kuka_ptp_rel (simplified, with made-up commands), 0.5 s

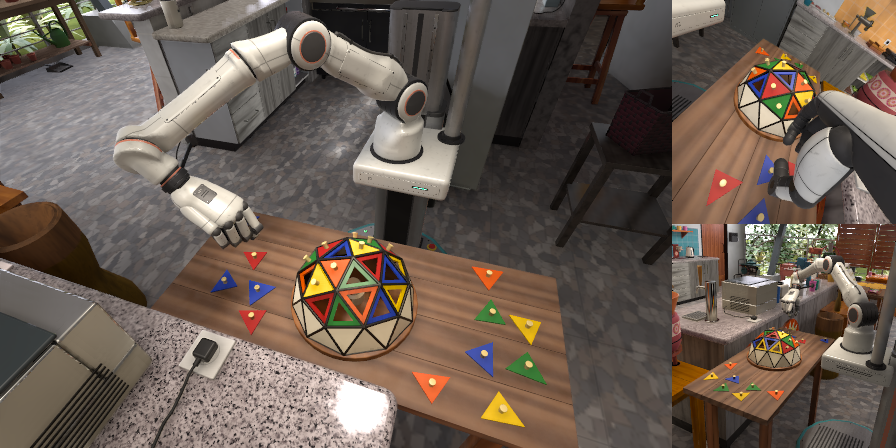R joints 38 50 64 -12 116 -166, 558 -280 182, -13 2 -99, 5 100 1, 13, tips 24 42 154, 25 91 156, 9 62 105, -14 57 94, -30 55 84. Torso joints 541. Base. Camera 1008 186 789, -65 -29 -70, -36 93 -4

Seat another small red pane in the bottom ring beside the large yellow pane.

PTP_REL {A1 4.88, A2 9.98, A3 -1.10, A4 0.56, A5 -4.90, A6 6.96}
GRIP(13.1)
